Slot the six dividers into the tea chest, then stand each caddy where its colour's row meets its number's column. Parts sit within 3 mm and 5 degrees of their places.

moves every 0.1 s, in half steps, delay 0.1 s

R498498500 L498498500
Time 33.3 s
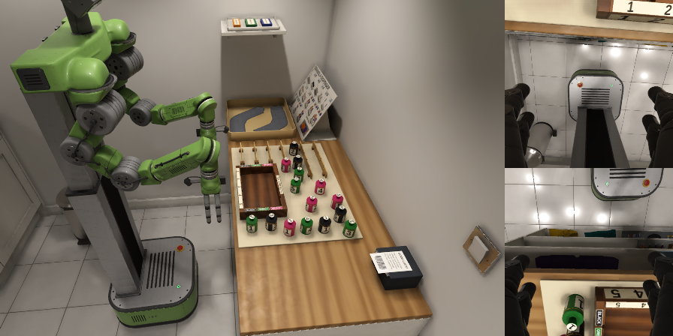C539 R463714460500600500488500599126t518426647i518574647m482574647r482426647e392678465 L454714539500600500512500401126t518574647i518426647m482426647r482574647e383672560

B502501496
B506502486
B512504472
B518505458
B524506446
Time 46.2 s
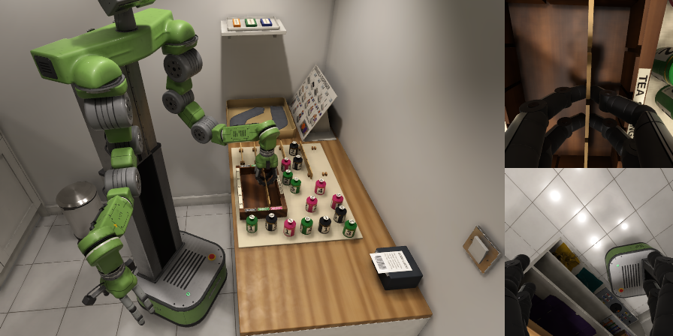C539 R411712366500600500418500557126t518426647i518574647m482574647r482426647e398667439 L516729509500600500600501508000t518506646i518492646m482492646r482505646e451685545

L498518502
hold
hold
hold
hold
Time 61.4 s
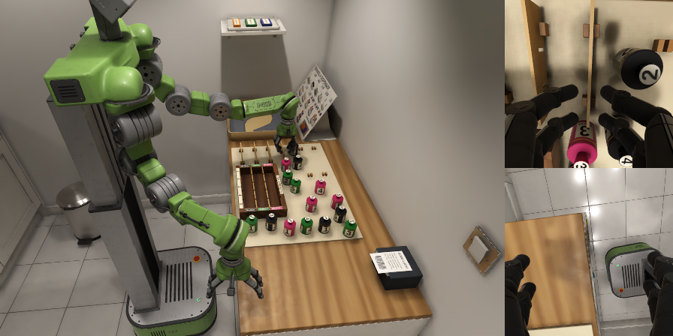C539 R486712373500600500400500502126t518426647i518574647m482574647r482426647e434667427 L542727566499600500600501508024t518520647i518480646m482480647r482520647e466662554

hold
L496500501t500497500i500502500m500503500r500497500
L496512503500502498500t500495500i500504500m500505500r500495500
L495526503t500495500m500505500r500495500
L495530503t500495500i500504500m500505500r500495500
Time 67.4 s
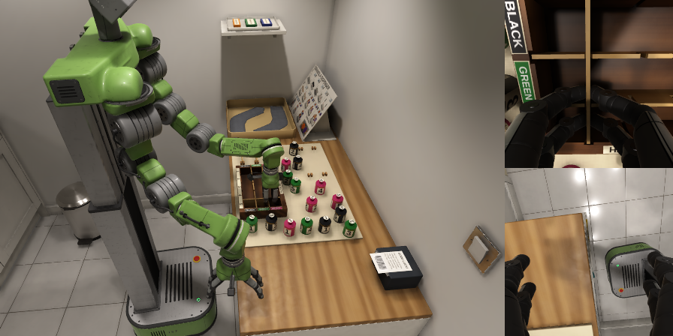C539 R486712373500600500400500502126t518426647i518574647m482574647r482426647e434667428 L518732486500600500496500600000t518506646i518492646m482493647r482507646e449678520

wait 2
L498500502t500489495i500516492m500517492r500483492
L498498502t500499500i500501500m500501500r500499500
Lt500501500i500499500m500499500r500501500
Lt500502500i500499500m500499500r500501500
Lt500502499i500499499m500499499r500501499
L496498501t500502499i500498499m500498499r500502499
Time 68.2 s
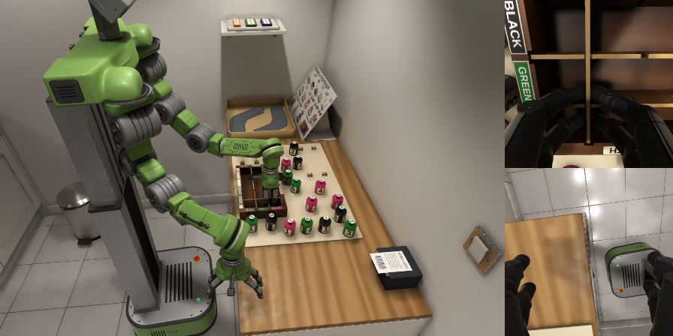C539 R486712373500600500400500502126t518426647i518574647m482574647r482426647e434667427 L518732486500600500496500600002t519508647i518490646m482491647r482509647e449678520

L496494501t500509500i500491500m500490499r500509499
L498486502t500511501i500488501m500488500r500512500
L499472506500502500500i500492501m500491500r500509500
L499462515500506500500
L500462541500514500500r500501500
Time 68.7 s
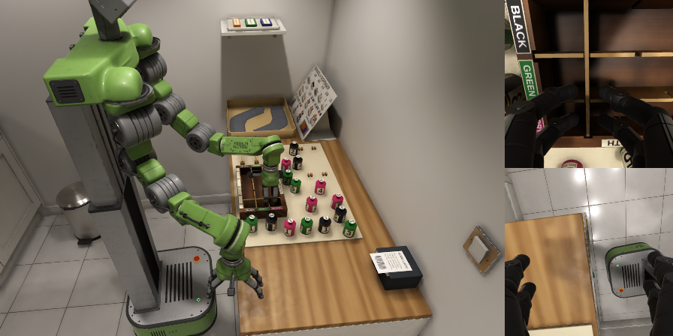C539 R486712373500600500400500502126t518426647i518574647m482574647r482426647e434667428 L518728486500600500497500600023t518519647i518480646m482480646r482519646e449678520

L501466569500522500500
L501476587500530500500
L502482593500536500500
L501488587500536500500
L501492579500536500500
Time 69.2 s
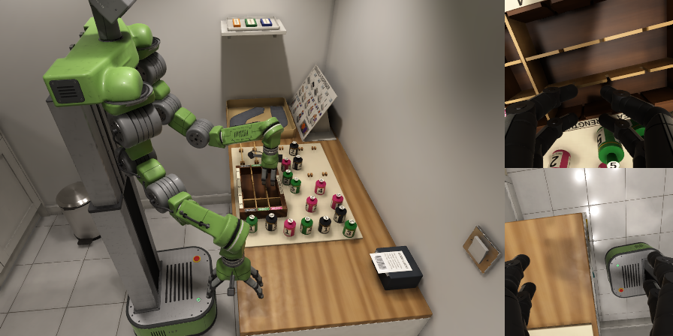C539 R486712373500600500400500502126t518426647i518574647m482574647r482426647e434667428 L520721506501600500522500598024t518520647i518480646m482480646r482520646e448678528

L502496571502538502500
L503496565502538502500
L500496561500536500500
L500496561500536500500
L499498559502536500500
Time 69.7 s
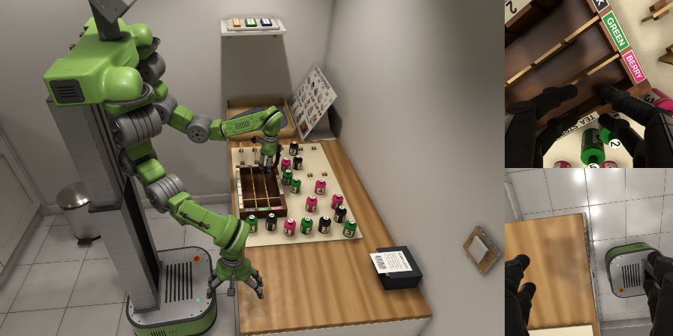C539 R486712373500600500400500502126t518426647i518574647m482574647r482426647e434667427 L521721522500600499550500586024t518520647i518480646m482480646r482520646e447677536

L501498559502536500500
L501498557500536500500
L501498557500536500500
L501498559500536498500
L500500563500538500500
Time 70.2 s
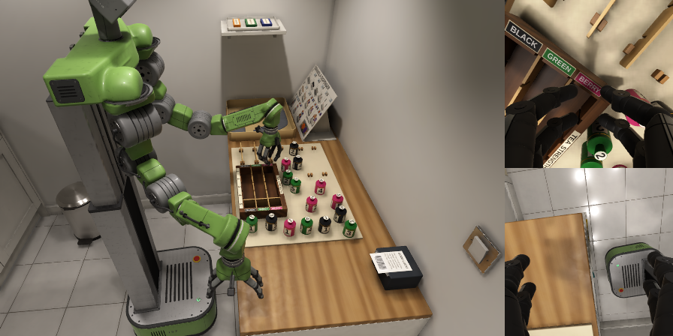C539 R486712373500600500400500502126t518426647i518574647m482574647r482426647e434667427 L521720539500600500578500562024t518520647i518480646m482480646r482520646e446676541

L501498565500538500500
L501498569502536500500
L501500577502536498500
L502500583500536500500
L502500591500534500500
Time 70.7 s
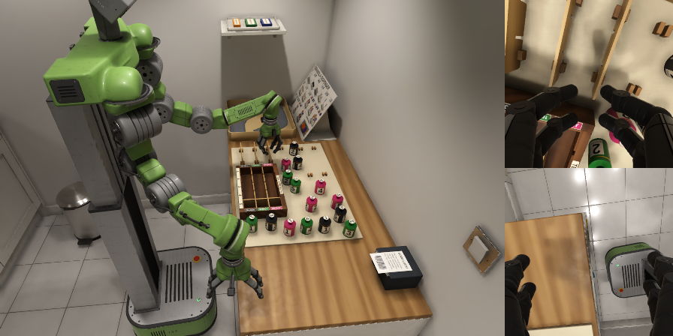C539 R486712373500600500400500502126t518426647i518574647m482574647r482426647e434667427 L522721558500600500595500532024t518520647i518480646m482480646r482520646e447674548

L503502597502532500500
L502508583502526500500
L499514559500518498500
L498524531500510498500
L498532511
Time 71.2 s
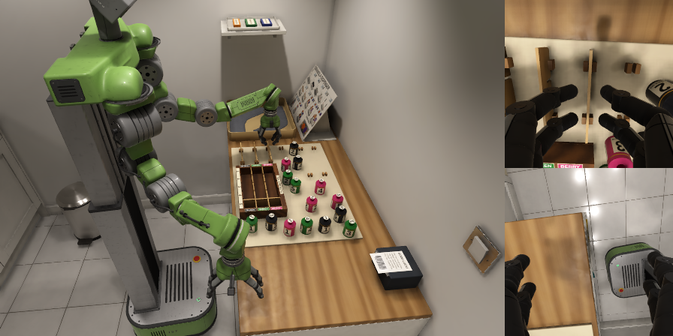C539 R486712374500600500400500502126t518426647i518574647m482574647r482426647e434667427 L523723579500600499600500509024t518520647i518480646m482480646r482520646e450671557

L498522500
L498508498
hold
hold
L498514500t500496499i500502500m500502500r500498500
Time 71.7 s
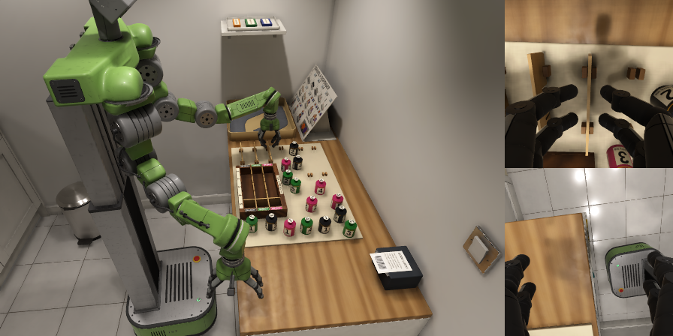C539 R486712373500600500400500502126t518426647i518574647m482574647r482426647e434667427 L524727579500600500600500508024t518520647i518480646m482480646r482520646e450673557

L498526498t500494499i500505500m500505500r500496500
L498530498t500494500
L498524500t500496500i500505500m500505500r500496500
L498512500t500496500i500505500m500505500r500496500
Lt500495500i500505500m500505500r500496500
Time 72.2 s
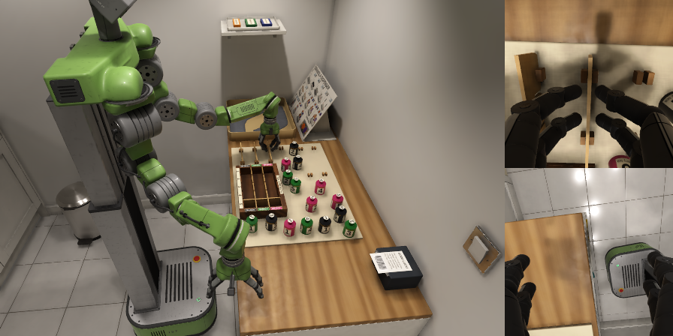C539 R486712373500600500400500502126t518426647i518574647m482574647r482426647e434667427 L524734579500600500600500508012t518513646i518485646m482485646r482516646e449675557

L498498500i500505500m500505500r500496500
Lt500496500i500505500m500505500r500496500
Lt500495500i500505500m500505500r500496500
L498496500t500495500i500505500m500505500r500496500
L498480500t500501500i500500499m500501500r500496500
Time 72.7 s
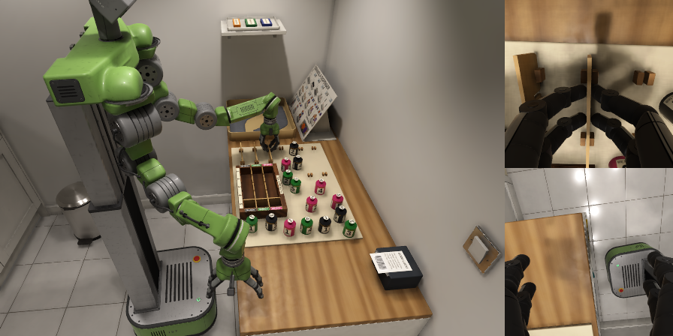C539 R486712373500600500400500502126t518426647i518574647m482574647r482426647e434667427 L524733579500600500600500508001t518508647i518491647m482491647r482510646e449675557

L497460496500496500500t500501499i500500499m500500499r500495500
L492440479500486500500t500496499i500504499m500504499r500499500
L487432456500474500500t500487495i500515494m500516493r500488494
L483444436500466500500t500480490i500527486m500528485r500477486
L479464425500464502500t500476486i500534478m500533479r500469479
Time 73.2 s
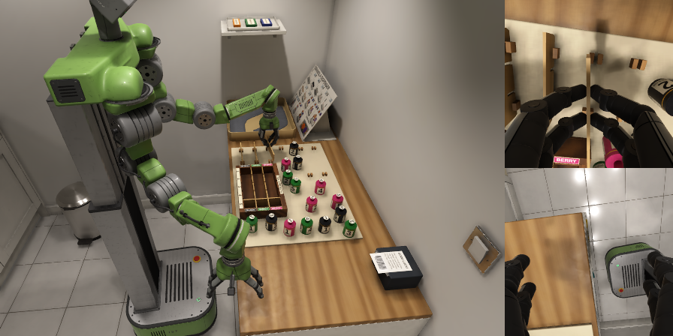C539 R486712374500600500400500502126t518426647i518574647m482574647r482426647e434667427 L522721572501600500598499521000t519506647i518491647m482492647r482508646e448673555

L479480425500462502500m500531480r500470481
L482488430498462502500t500478487i500533479
L484494438498462500500
L485496444498464500500
L483500446498464500500
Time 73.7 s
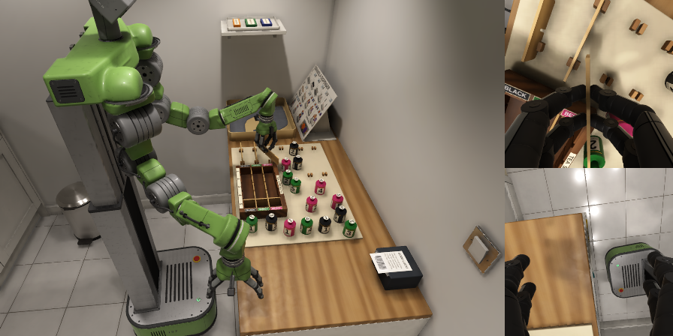C539 R486712373500600500400500502126t518426647i518574647m482574647r482426647e434667427 L518717555501600500586499551000t519506646i518492647m482493646r482507646e443674547

L486500448500462500500
L486502448500462500500
L486502448498464500500
L486500450498464500500
L486500450500464500500
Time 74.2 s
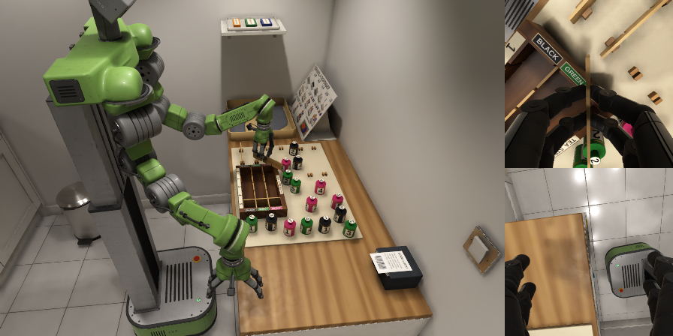C539 R486712373500600500400500502126t518426647i518574647m482574647r482426647e434667427 L514717539501600500561500579000t519506646i518492647m482493646r482507646e440678542

L486502450500462500500
L486502448498462500500
L483500444498464500500
L484500440498464500500
L481502434498464500500
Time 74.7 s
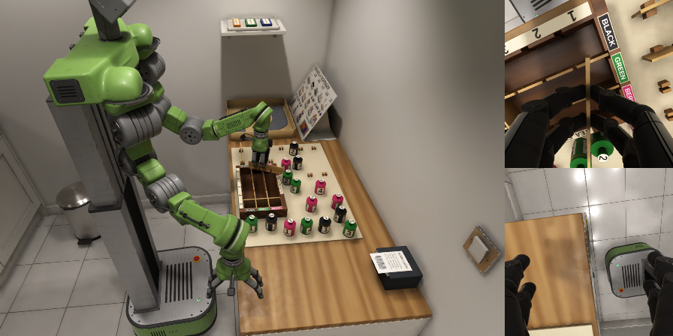C539 R486712373500600500400500502126t518426647i518574647m482574647r482426647e434667427 L510718524500600500531500595000t519506646i518492647m482493646r482507646e438680537

L481500426500464500500
L477502417500464500500m500531481r500472483
L477502413498466500500
L480506429498472500500
L486508450498480500500
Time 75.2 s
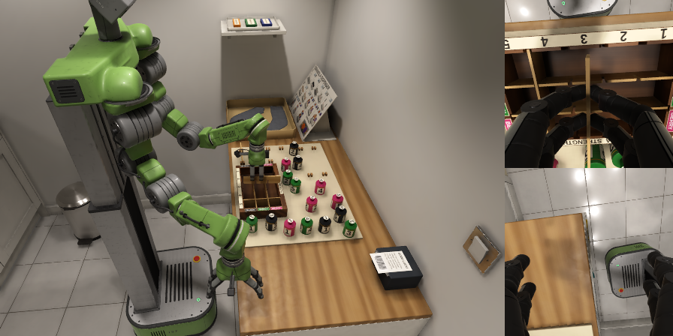C539 R486712373500600500400500502126t518426647i518574647m482574647r482426647e434667427 L506718505500600500501500600000t519506646i518492647m482493646r482507646e438683530

L491504475i500534478
L495500493
hold
Le494470501
hold
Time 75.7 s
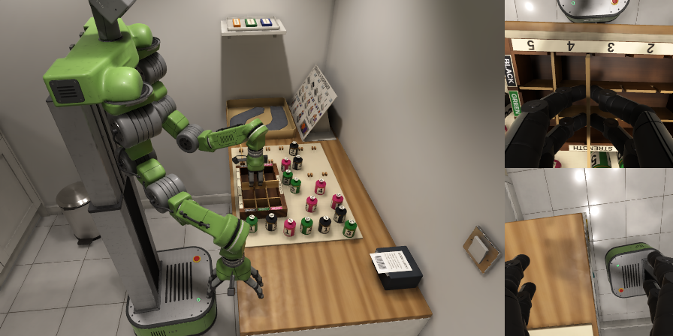C539 R486712373500600500400500502126t518426647i518574647m482574647r482426647e434667427 L504720498500600500492500600000t519506646i518492646m482493646r482507646e438684527

hold
L498498502
hold
L499498504
L498498502
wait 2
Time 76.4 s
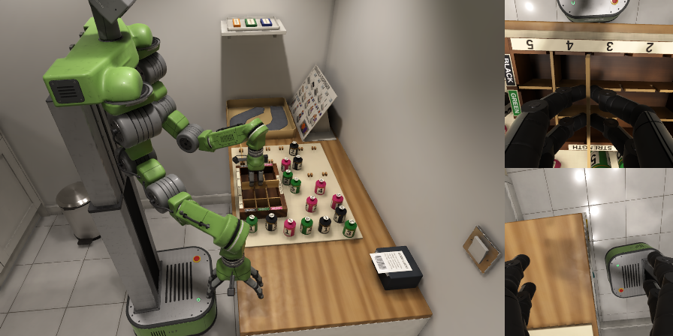C539 R486712373500600500400500502126t518426647i518574647m482574647r482426647e434667427 L504720498500600500492500600000t519506646i518492646m482493646r482507646e438684527

L496502503501504494500
L495506503502506487500
L494510501
L496510501
L496510501
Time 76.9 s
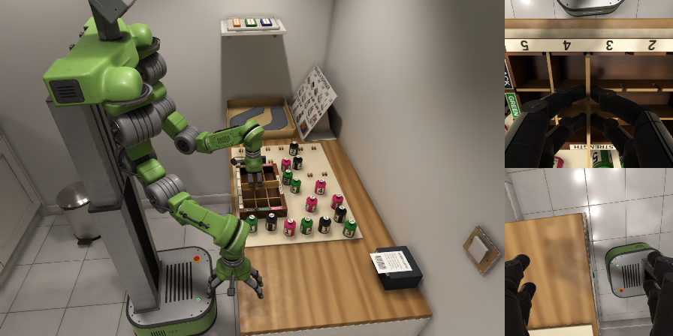C539 R486712373500600500400500502126t518426647i518574647m482574647r482426647e434667427 L504721498505600500495500600000t519506646i518492646m482493646r482507646e435686528

L494510501
L496510501500500502500
L498512502499500504500
L500520502499500506500
L502526502500500508500t500477486i500534477m500530481r500473484
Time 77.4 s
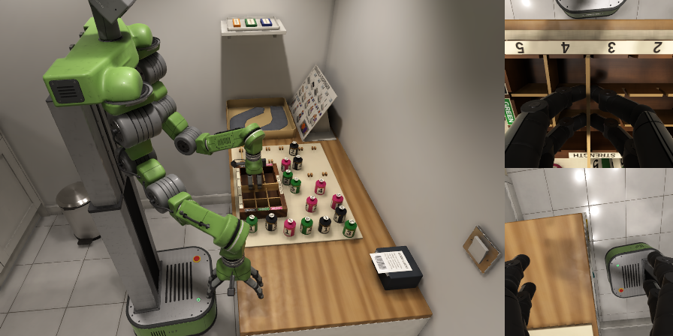C539 R486712373500600500400500502126t518426647i518574647m482574647r482426647e434667427 L504725498503600500495500600000t519506646i518492646m482493646r482507646e435687528

L500528502
L500530502
L498526502
L496516503
L496508503
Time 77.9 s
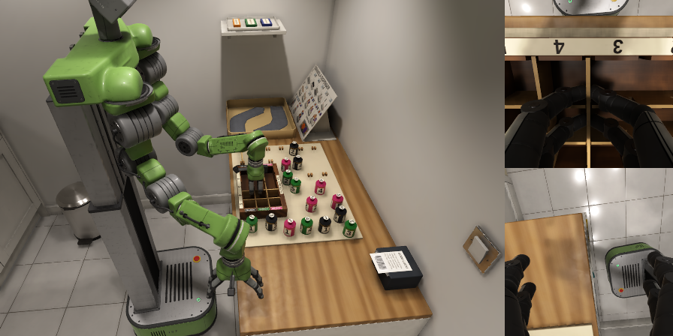C539 R486712373500600500400500502126t518426647i518574647m482574647r482426647e434667427 L504732498500600500495500600000t519506646i518492646m482493646r482507646e436689528

hold
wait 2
R498498502 L496504503t500488494i500519491m500516493r500486494
L496502503t499500500i500501500m500501500r500499500
Lt500501500i500499500m500499500r500501500
Lt500501500i500499500m500499500r500501500
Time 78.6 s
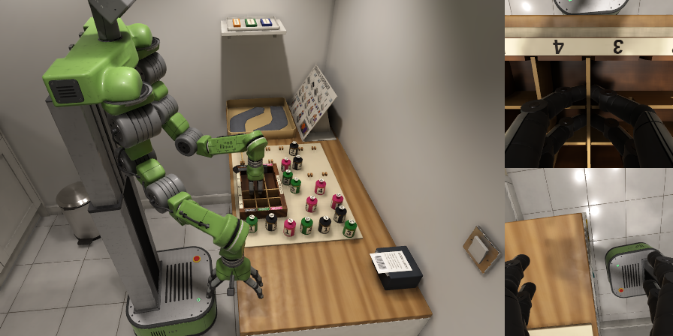C539 R486712373500600500400500502126t518426647i518574647m482574647r482426647e434667427 L504732498501600500495500600000t519507647i518492647m482493647r482508646e435689528

Lt500502499i500498499m500498499r500501499
L498498500t500502499i500498499m500498499r500502499
L498494500t500510500i500492500m500491500r500509500
L498488502t500511500i500490500m500489500r500512500
L497472507500504500500i500492500m500491500r500509501
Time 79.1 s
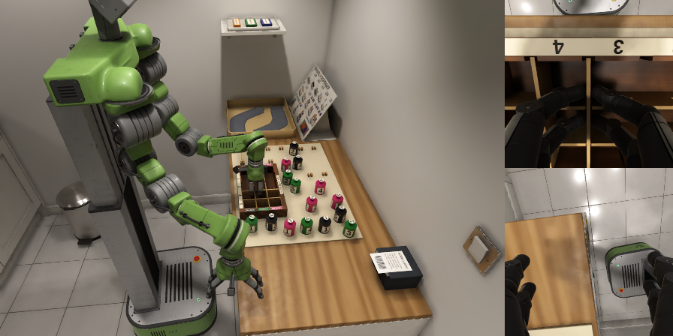C539 R486712373500600500400500502126t518426647i518574647m482574647r482426647e434667428 L504732498500600500495500600007t518511646i518488646m482489646r482511646e436689528

L497458515500508500500t500504500i500496500
L498458543500518500500
L500466571500530500500
L500474584500536500500
L500484584500538500500
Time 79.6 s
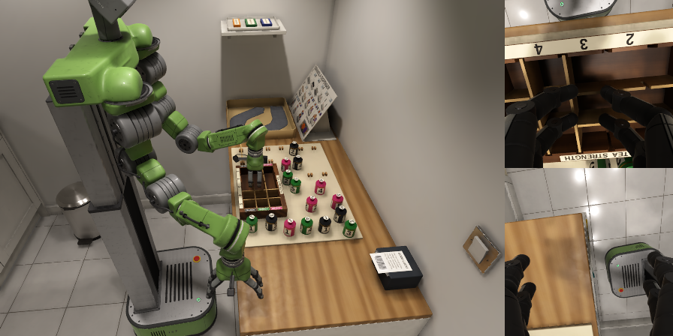C539 R486712373500600500400500502126t518426647i518574647m482574647r482426647e434667428 L504724506500600500508500600024t518520646i518480647m482480646r482520646e435686531

L499490576500538500500
L499494567502538500500
L499496559502540502500
L501496557500540502500
L501496555500538500500
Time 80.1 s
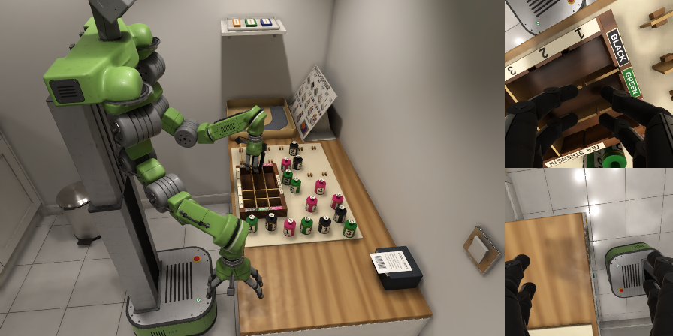C539 R486712374500600500400500502126t518426647i518574647m482574647r482426647e434667427 L505721524500600500539500592024t518520646i518480647m482480646r482520646e433684538

L499498555502538498500
L498498553502538498500
L498498553500540500500
L498498553500540500500
L499498555502538500500
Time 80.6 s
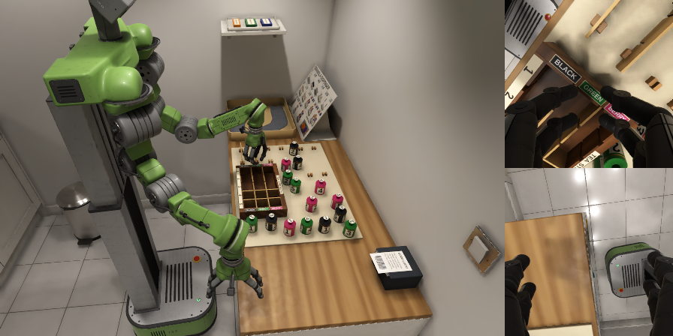C539 R486712373500600500400500502126t518426647i518574647m482574647r482426647e434667427 L505720540500600499572500569024t518520646i518480647m482480646r482520646e432682542

L499500557502538500500
L499498559500538500500
L501498565500538500500
L500500573502538500500
L500500582500538500500
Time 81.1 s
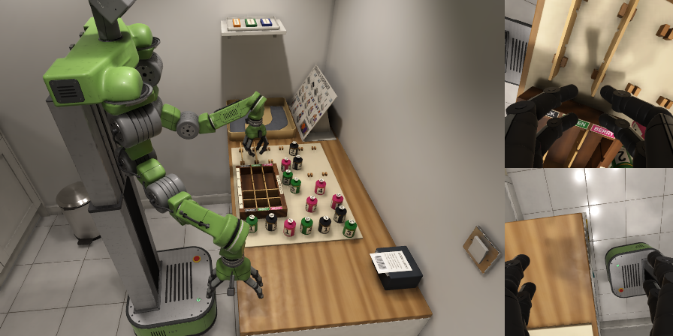C539 R486712373500600500400500502126t518426647i518574647m482574647r482426647e434667427 L506720555500600500592501539024t518520646i518480647m482480646r482520646e432679547

L499502588500538500500
L499506580500532498500
L501514565502522498500
L499526537502512500500
L498534513
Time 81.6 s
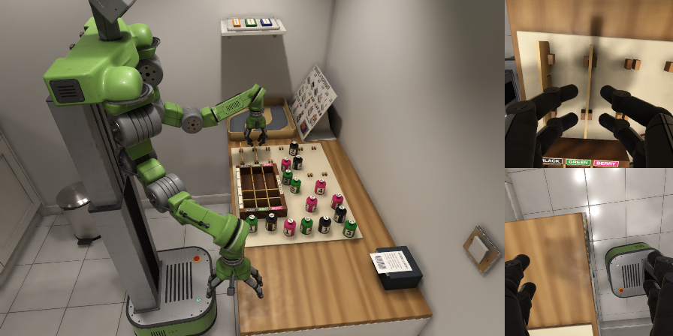C539 R486712374500600500400500502126t518426647i518574647m482574647r482426647e434667427 L507722576500600499599500510024t518520646i518480647m482480646r482520646e435677554

L498524500
hold
Le493484497
Re502502500 Le496482499
hold
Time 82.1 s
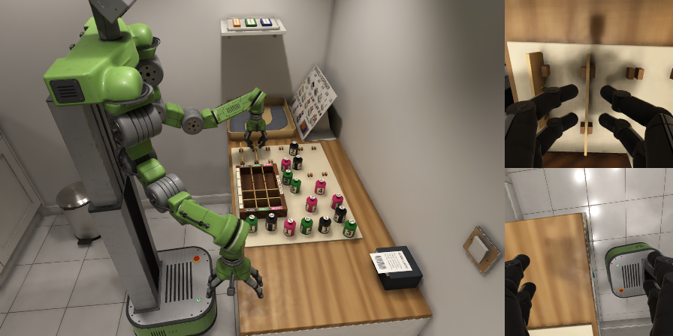C539 R486712373500600500400500502126t518426647i518574647m482574647r482426647e434667427 L507727577500600500600500508024t518520646i518480647m482480646r482520646e435678554

hold
L496514501t500497500i500503500m500502500r500498500e498520500
L494528501t500495500i500505500m500504500r500495500e496522499
L496530501
L498522500t500495500i500505500m500504500r500495500
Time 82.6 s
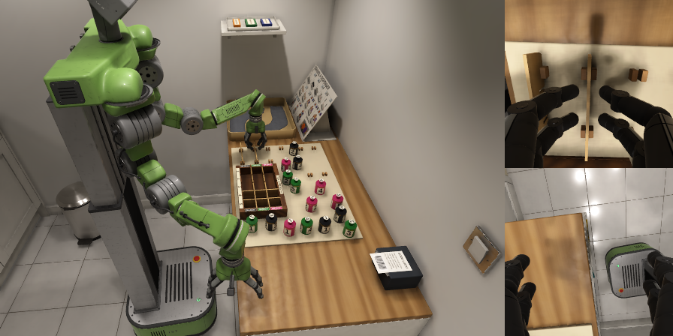C539 R486712373500600500400500502126t518426647i518574647m482574647r482426647e434668427 L506729577500600500600500508021t518519646i518481647m482480646r482519646e434679554

L496514501t500495500i500505500m500504500r500495500
L498504500t500495500i500505500m500504500r500495500
Lt500495500i500505500m500504500r500495500
Lt500495500i500505500m500504500r500495500
Lt500495500i500505500m500504500r500495500
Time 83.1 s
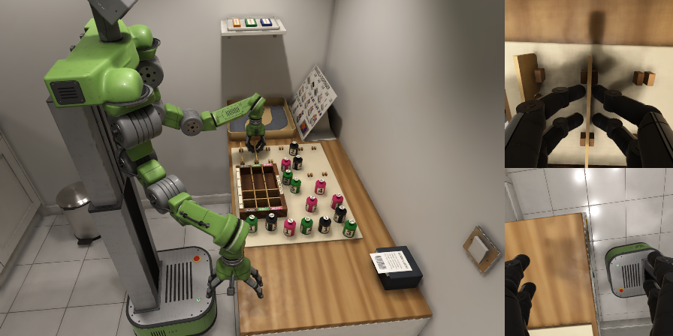C539 R486712374500600500400500502126t518426647i518574647m482574647r482426647e434668427 L506734577500600500600500508005t518510646i518489647m482487646r482511647e434680554

L498496500t500499500i500501500m500504500r500495500
L498482500t500501500m500504501r500495500
L498464498500498498500t500498499i500504499m500501500r500498499
L497448484500486498500t500489495i500516493m500512494r500487493
L495440466500474500500t500481490i500526486m500524486r500476486
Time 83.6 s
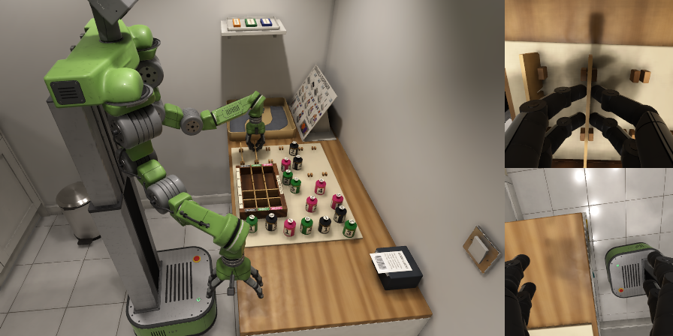C539 R486712374500600500400500502126t518426647i518574647m482574647r482426647e434668427 L506730577500600500600500509002t518509647i518490647m482490648r482507648e434679554

L496448450500466502500t500476487i500532480m500530481r500470480
L494466440500464502500
L496480440500462500500t500478487
L495490444498462500500t500479488i500532480r500472482
L496494450498464500500
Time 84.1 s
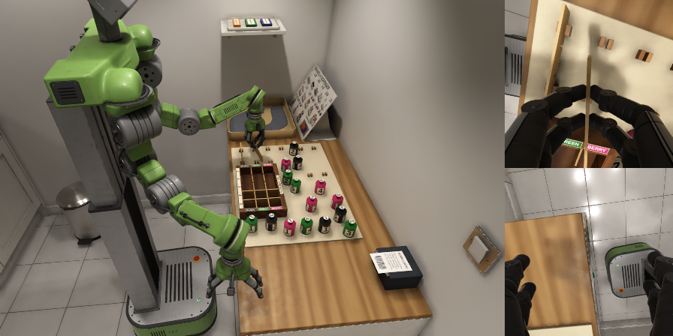C539 R486712373500600500400500502126t518426647i518574647m482574647r482426647e434668427 L505719564500600501593499538000t518506646i518492647m482492646r482505646e432677549

L497496454498464500500
L495498454498464500500
L495498456500464500500e499500486
L496500458500464500500e500500488
L496500460498462500500e500500488
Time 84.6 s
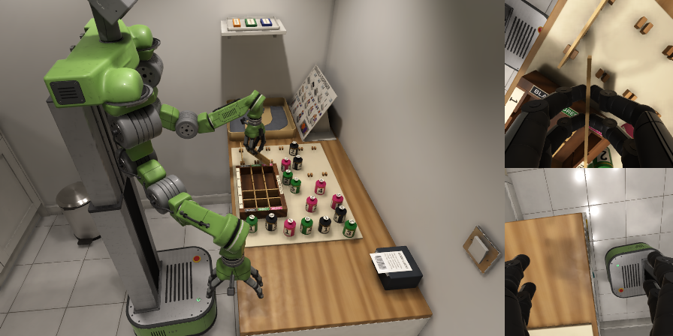C539 R486712374500600500400500502126t518426647i518574647m482574647r482426647e434668427 L505718551500600500574500567000t518506646i518492647m482492646r482505646e431678545

L496500458498462500500e498498488
L496500458500464500500e502500487
L496500458500464500500e502502487
L495500456498464500500e502500487
L497498454498464500500e502500487
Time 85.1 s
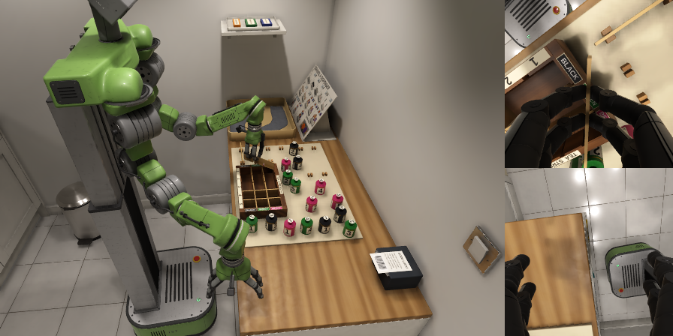C539 R486712373500600500400500502126t518426647i518574647m482574647r482426647e434668427 L504718539500600500547500588000t518506646i518492647m482492646r482505646e431679542

L497500452500462500500e503500485
L495500446500462500500e503500483
L494500440500464498500e504502481
L495500432498464498500e504500479
L494500428498464500500e508496478
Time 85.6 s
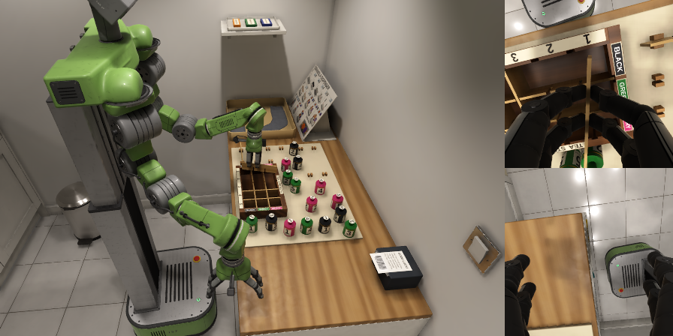C539 R486712373500600500400500502126t518426647i518574647m482574647r482426647e434668427 L504718525500600500515500599000t518506646i518492647m482492646r482505646e431679538

L496502438498472500500e508498480
L495506456500480500500
L496504478
hold
L498498502498500498500
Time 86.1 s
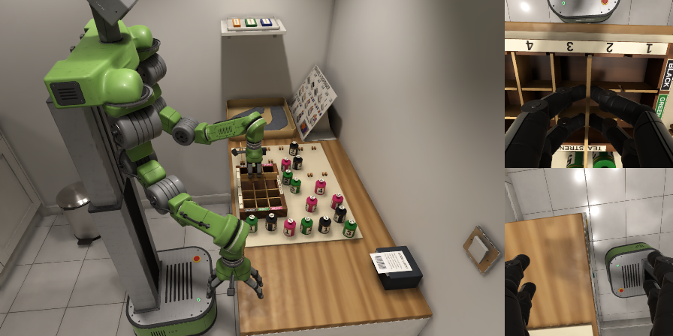C539 R486712373500600500400500502126t518426647i518574647m482574647r482426647e434668427 L503720510500600501492499600000t518506646i518492647m482492646r482505646e432679533

hold
hold
L495502503501498494500
L493506505502498489500
L495508503500498492500
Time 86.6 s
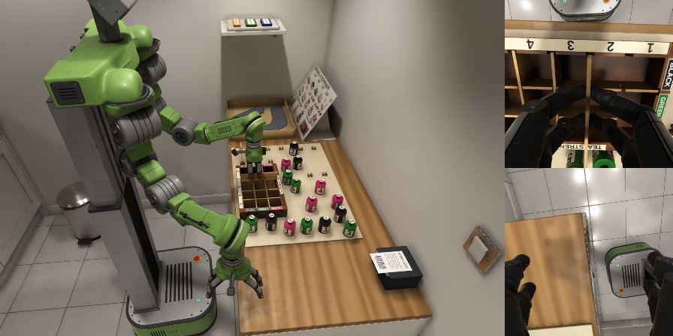C539 R486712373500600500400500502126t518426647i518574647m482574647r482426647e434668427 L503719511501600500492500600000t518506646i518492647m482492646r482505646e431680534

L495510503
L496510503
L496510501
L498510500500500502500
L500512502499500504500
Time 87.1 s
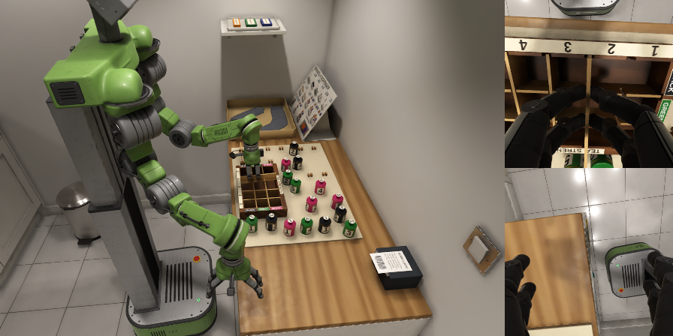C539 R486712373500600500400500502126t518426647i518574647m482574647r482426647e434668427 L502723511505600500491500600000t518506646i518492647m482492646r482505646e429683534

L501518504499500506500
L500526502500500508500
L500530502r500473483
L498532502
L498524502
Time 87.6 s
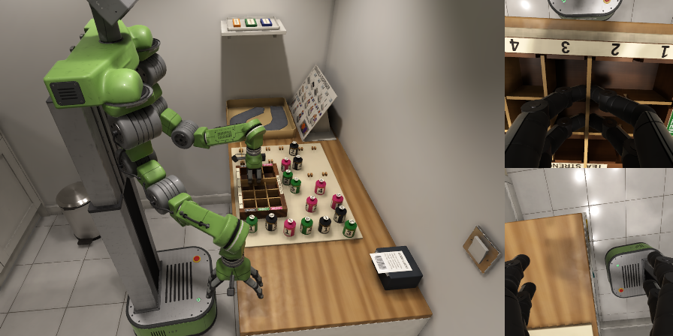C539 R486712373500600500400500502126t518426647i518574647m482574647r482426647e434668427 L503729511500600500491500600000t518506646i518492647m482492645r482505645e431683534

L496518503
hold
hold
hold
Lt500484491i500525486m500523487r500479488
